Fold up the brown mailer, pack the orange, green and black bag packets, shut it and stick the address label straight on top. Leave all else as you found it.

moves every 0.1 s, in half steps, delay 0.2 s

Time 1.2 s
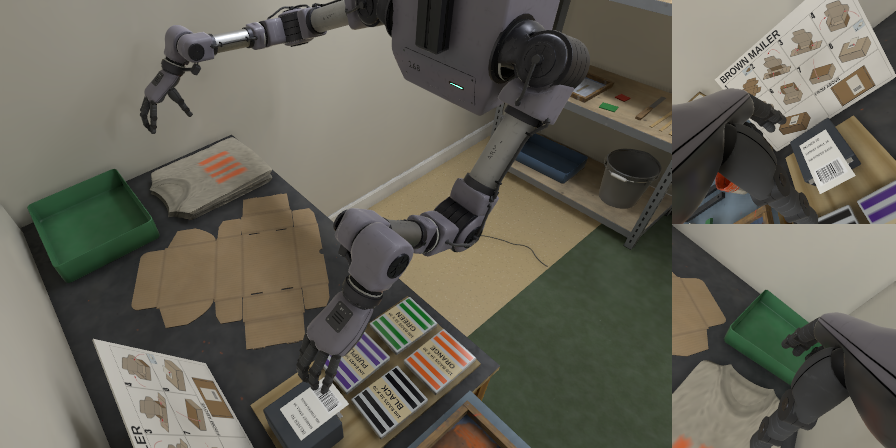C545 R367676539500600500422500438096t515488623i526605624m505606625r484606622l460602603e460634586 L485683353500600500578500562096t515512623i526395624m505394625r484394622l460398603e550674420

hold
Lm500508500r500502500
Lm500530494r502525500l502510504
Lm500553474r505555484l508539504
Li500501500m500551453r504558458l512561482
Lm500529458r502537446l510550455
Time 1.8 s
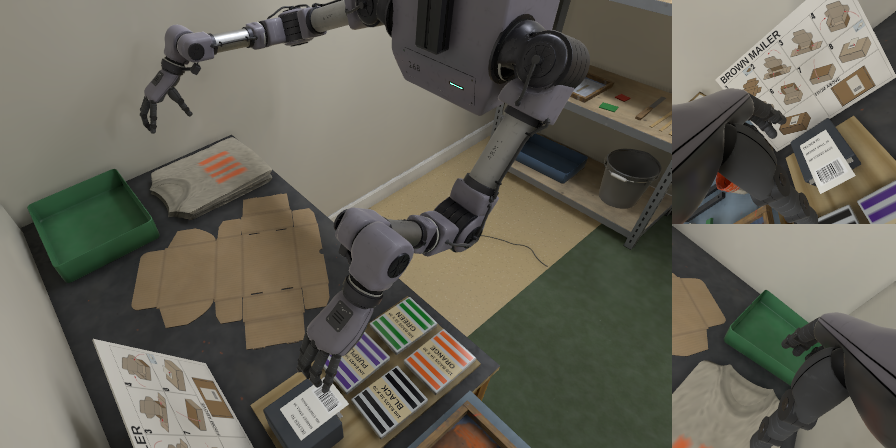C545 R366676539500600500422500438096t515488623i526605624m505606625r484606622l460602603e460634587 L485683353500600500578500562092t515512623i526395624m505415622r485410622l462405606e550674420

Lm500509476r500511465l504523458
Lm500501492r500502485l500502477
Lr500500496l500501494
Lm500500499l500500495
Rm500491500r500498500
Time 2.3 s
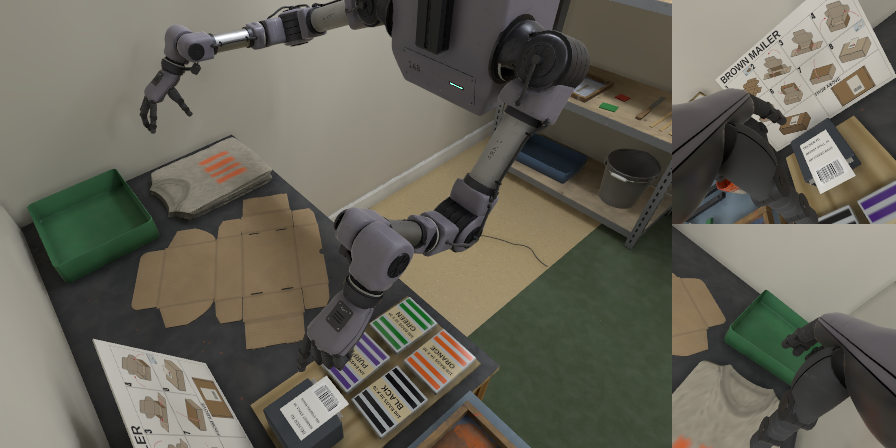C545 R366676539500600500422500438096t515488623i526605624m505606625r484606622l460602603e460634587 L485683353500600500578500562071t515512623i526396624m505456575r489460568l473462564e550674420

Rm500470494r502475500l502490504
Rm500447474r505445484l508461504
Ri500499500m500450453r504442458l512439482
Rm500471457r502463446l510450455
Rm500491476r500487466l504477458
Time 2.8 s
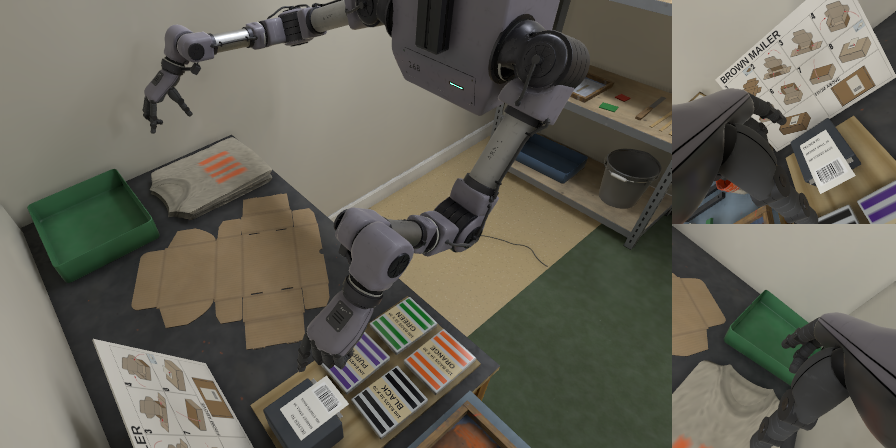C545 R366676539500600500422500438080t515488623i526605624m505561609r488563614l466575609e460634587 L485683353500600500578500562072t515512623i526396624m505456574r489460567l473463559e550674420

Ri500501500r500498488l500498477
Rm500500498r500500495l500500494
R505504493500496500500t500502500i499493501m500500499l500500495 L501502502500504500500t500498500i499506501
R526516467498482501500t500505501i499489501 L501514511501518502500t500495501i499510501
R546530441496470500500t500508501i499489500 L503526519500530504500t500492501i499512501
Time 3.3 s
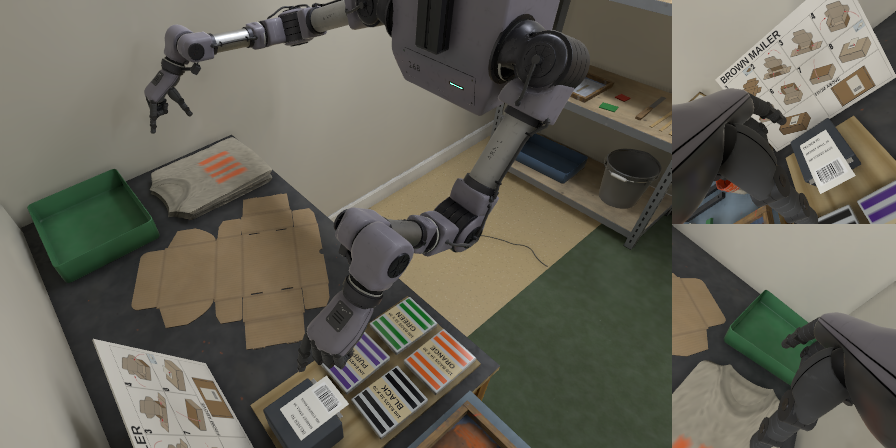C545 R367676538500600500422500438071t515488623i526605625m505544575r489540568l473537563e460634587 L485683353500600500579500562071t515512623i526396625m505456574r489460567l473463559e550674420

R555536427496462500500t500510501i499490498 L506530521500536504500t500490501i499511498
R556536424496460500500t500511500i499490494 L506530521500540504500t500489500i499510493
R555536423494460501500t500510496i499490490 L504530521501540506500t500490496i499510489
R556538424494462501500t500510491i499491487 L505532522503540505500t500490491i499509487
R553536428496462500500t500510487i499491490 L505530522503538505500t500490487i499509491
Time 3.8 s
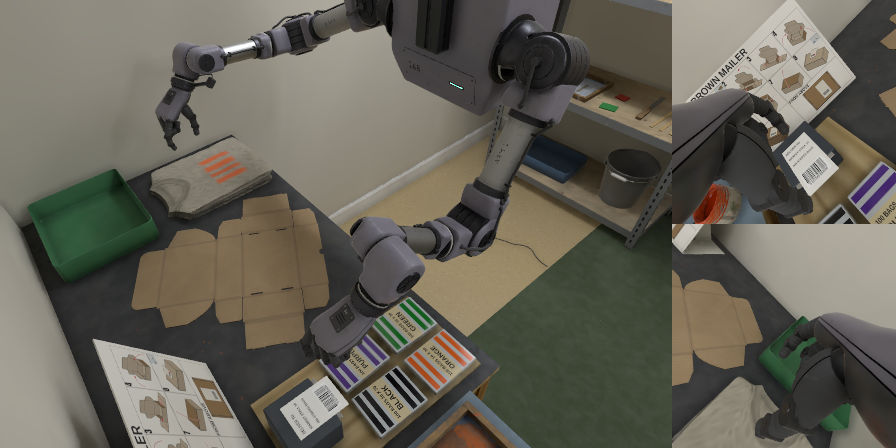C545 R379684522500600497443497418047t515502624i524585621m505544574r489540566l473537559e462640585 L486689358497600500593503536047t515498624i524415621m505456574r489460567l473463559e557677419

R554536425495460498500t500510488i499491495 L504530521503538505500t500490488i499509496
R552534426495462498500t500510492i499490498 L504530521501538506500t500490493i499510499
R554536425496462500500t500510497i499490500 L505532522501540506500t500490497
R553534428496462500500t500510499i499495500 L506530520502538504500t500490499i499506500
R554536425496462500500t500504500i500496500 L504530521502538504500t500496499i500504499
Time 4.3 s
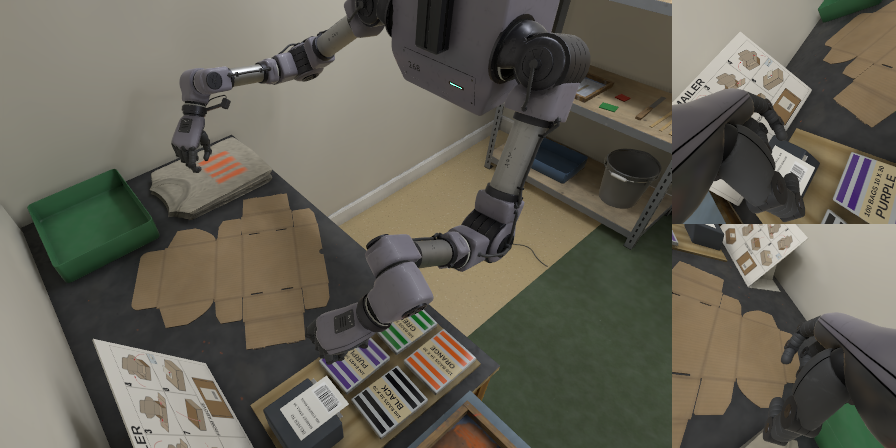C545 R394694502501600492475493403023t515518609i523569610m505544574r489540566l473537559e465655574 L486698364493600503600507501023t515482609i523431610m505456574r489460567l473463559e565679416

R554536425496462500500t500502500 L504530521501538506500i500503500
R554536425496462500500 L505532522503538505500t500500499
R555536427496462500500t500502500 L505530522502538504500t500498500i500501500
R552536426496462500500t500504500 L502528521501538506500t500496500
R552536426496462500500t500501499i500498499 L504530521501538506500t500499500
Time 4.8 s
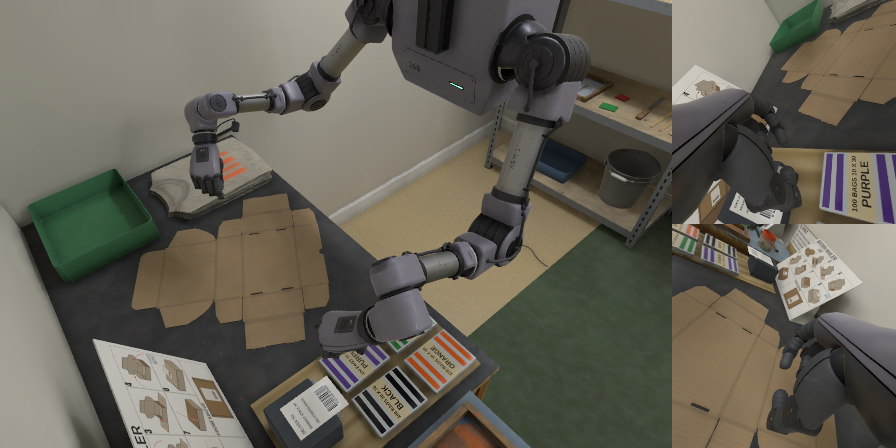C545 R408704483504599489511489401013t515525609i522564610m505543574r489540566l473537559e469668555 L488706370491599507594511467014t515475608i522436610m505456574r489460567l473463559e568678413

R552534426496462500500t501505498i500494498m500500498r500501498l500500498 L504530521502538504500t500498499i500503498m500500499r500500499
R554534425496462500500t500502500i500500501m500500501r500501500l500500501 L504530521502538504500t500499500i500499500m500501500
R552536426496462500500t500503500i500499500m500500499l500501500 L502530521500538504500i500501500m500501500
R552536426496462500500t499499501i500503501m500500501r500500501l500500501 L504530521500538504500t501496499i500503499m500500499r500500498l500500499
R549532433496464500500t500499500 L503526519502536504500t500499500i500501500m500499500r500501500l500500501
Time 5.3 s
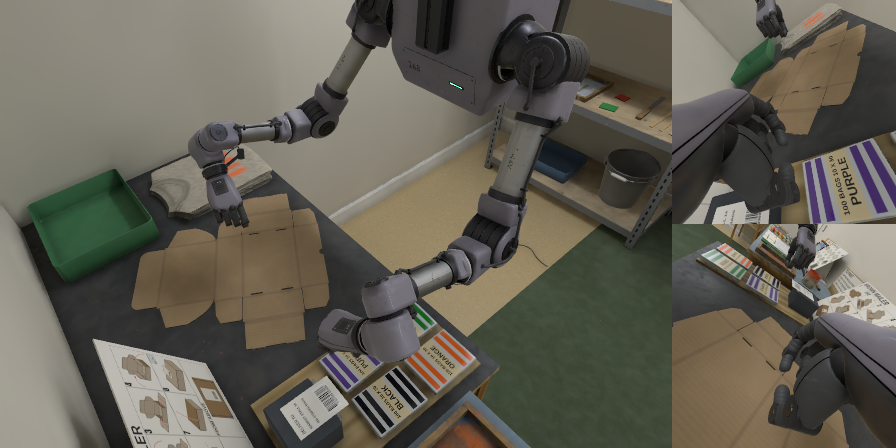C545 R423713463508599487544485412007t516530608i522561609m505543574r489541565l473537559e474675531 L488714376489599511576515436010t516472608i522437609m505457574r489460566l473463559e565677411

R530518458498478501500 L501516511502522504500i500498501r500500501l500500501
R510504488 Lm500500501
hold
hold
R499500498 B501500499
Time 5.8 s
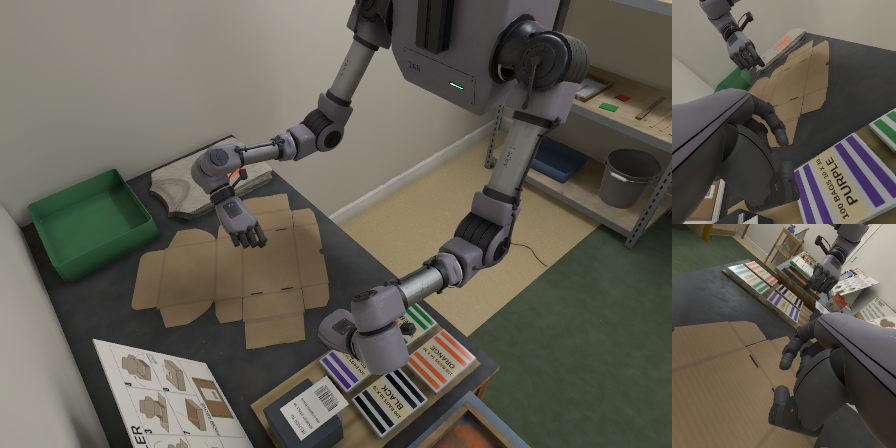C545 R431718452511599487561483423009t516529608i522563609m505543574r489541566l473537559e478675515 L489718379489598514561518423009t516471608i522437610m505456574r489460566l473463560e561675410

B504501491
B509501478
B516502462
B522503449
L497498499 B527503438
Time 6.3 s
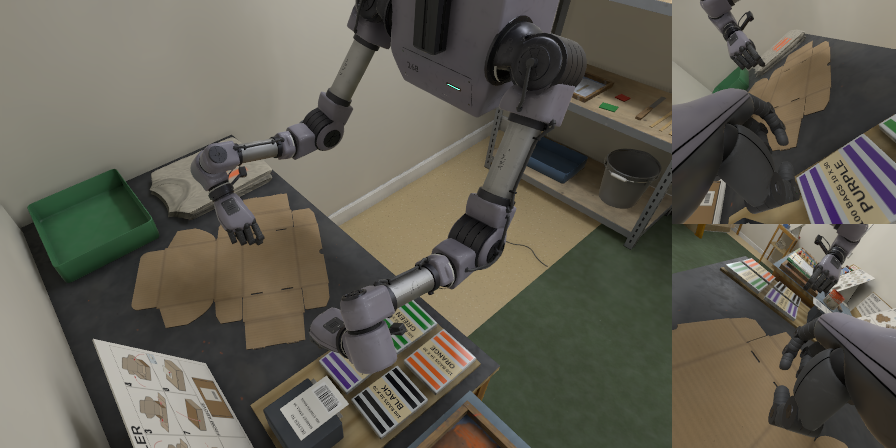C545 R428719456510599486558483420009t516529608i522563609m505543574r489541566l473537559e477675516 L482719381489598514558518420010t516471608i522436610m505457574r489460566l473463560e557675409

B530503430
B532503427
B532503425
B531503429
B528503435
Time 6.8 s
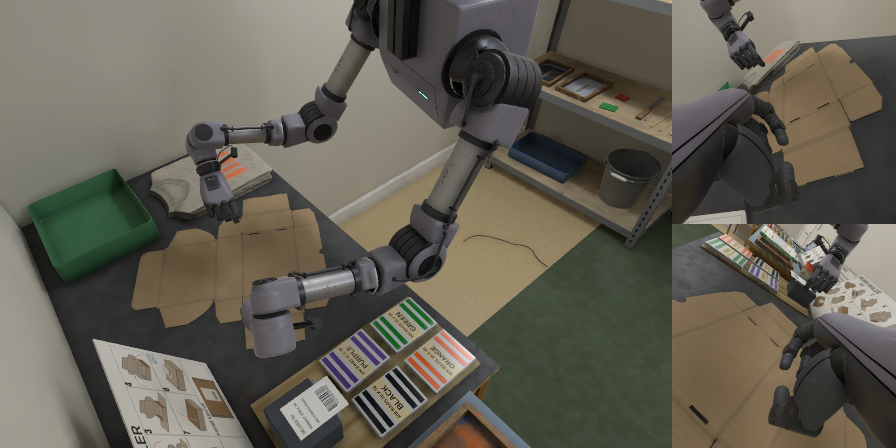C545 R411718479506599484537483409009t516529608i522563609m505543574r489541566l473537559e474675525 L445718393493598516537518409010t516471608i522436610m505457574r489460566l473463560e527675402

B524503444
B518502457
B512502470
B506501485
hold
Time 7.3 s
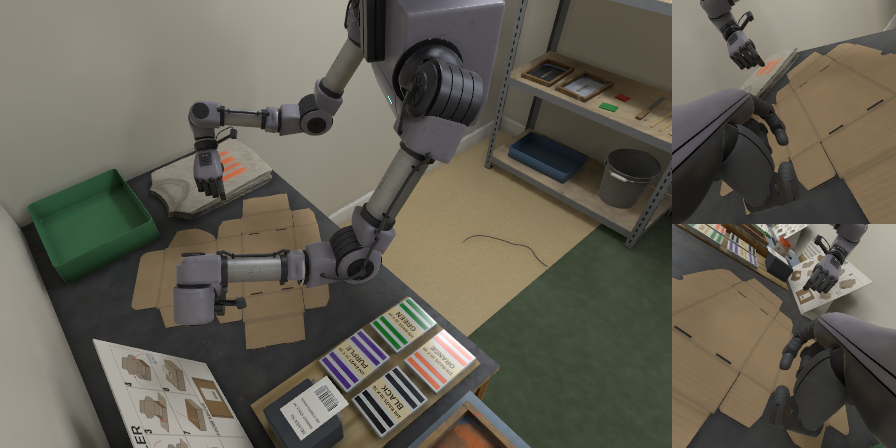C545 R401718500503599483518483403009t516529608i522563609m505543574r489541566l473537559e472675535 L418718409497598517518518403010t516471608i522436610m505457574r489460566l473463560e497675403

hold
hold
hold
R500540500 L500540500
R500582500497500499500 L502582499502500499500
